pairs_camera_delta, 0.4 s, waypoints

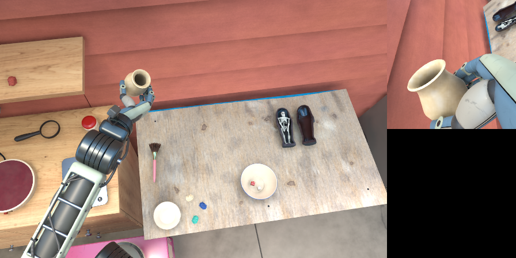R -155 -115 790, -25 -86 44, 85 3 53, 52, tips 12 10 104, 17 74 105, 3 74 105, -11 72 102, -23 69 92. Camera 2026, 2 -40 -92

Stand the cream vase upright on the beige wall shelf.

position x=-78 y=-31 z=-13 rotation rx=-3.8 ry=+12.7 rz=-11.7 grip=-15 thumb thumb_x=+3 thumb_y=+44 thumb_z=-16 index index_x=+0 index_y=-28 index_z=-4 middle middle_x=+1 middle_y=-16 middle_z=-3 ring ring_x=+1 ring_y=-8 ring_z=-1 little little_x=+0 little_y=+0 little_z=+0
